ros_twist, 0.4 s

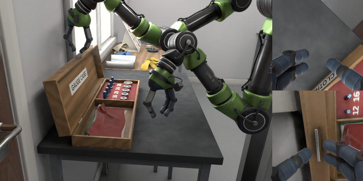R 742 34 265, 9 0 -100, -100 1 -9, 17, tips 0 -18 145, 12 16 146, -12 16 147. L 419 253 107, 0 0 -100, 83 56 0, 27, tips 0 22 145, 12 -21 146, -12 -21 147. Base. Camera 471 975 464, 3 -93 -36, -100 -5 3

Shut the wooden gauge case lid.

right_twist: {linear: {x: 0.000, y: 0.001, z: -0.030}, angular: {x: 0.00, y: 0.00, z: 0.00}}
right_gripper: {position: 0.017}
right_thumb: {thumb_x: 0.000, thumb_y: 0.000, thumb_z: 0.000}
right_index: {index_x: 0.000, index_y: 0.000, index_z: 0.000}
right_middle: {middle_x: 0.000, middle_y: 0.000, middle_z: 0.000}
left_twist: {linear: {x: 0.000, y: 0.000, z: 0.000}, angular: {x: 0.00, y: 0.00, z: 0.00}}
left_gripper: {position: 0.027}
left_thumb: {thumb_x: 0.000, thumb_y: 0.000, thumb_z: 0.000}
left_index: {index_x: 0.000, index_y: 0.000, index_z: 0.000}
left_middle: {middle_x: 0.000, middle_y: 0.000, middle_z: 0.000}
cmd_vel: {linear: {x: 0.000, y: 0.000}, angular: {z: 0.000}}
